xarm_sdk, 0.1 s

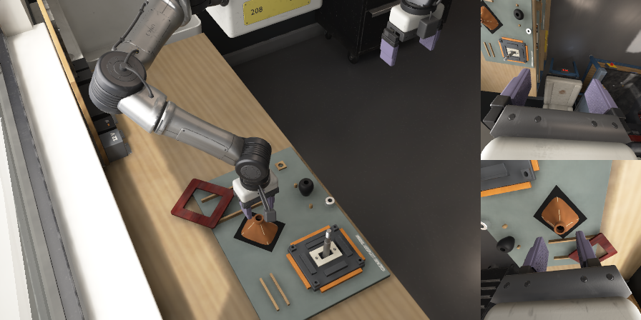R 501 -288 126, 1 0 -100, 3 -100 0, 49. L 497 92 443, 0 0 -100, 0 100 0, 94. Camera 1130 -570 1096, -61 24 -75, 44 90 -7
right.set_servo_cartesian([500.7, -287.9, 126.3, -179.9, -0.5, 1.9])
right.set_gripper_position(444)
left.set_servo_cartesian([496.9, 92.2, 443.2, -180.0, 0.0, -180.0])
left.set_gripper_position(850)

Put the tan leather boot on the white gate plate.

right.set_servo_cartesian([501.4, -288.0, 123.6, -180.2, 0.1, 0.5])
left.set_servo_cartesian([497.2, 92.3, 443.5, -180.0, 0.0, -180.0])
